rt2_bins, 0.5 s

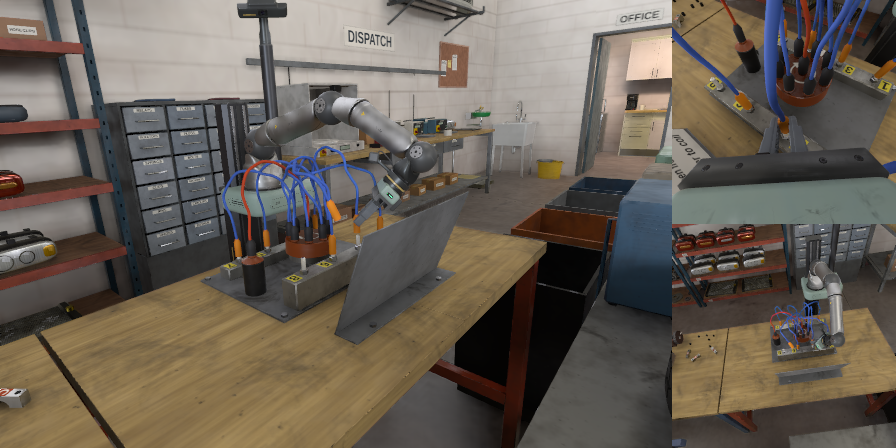R 620 -133 157, -54 -47 -70, -66 76 0, 13. Base. Camera 1258 -888 444, -66 69 -29, 73 68 -5

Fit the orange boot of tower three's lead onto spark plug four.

0 129 129 121 130 127 128 255 128 128 128
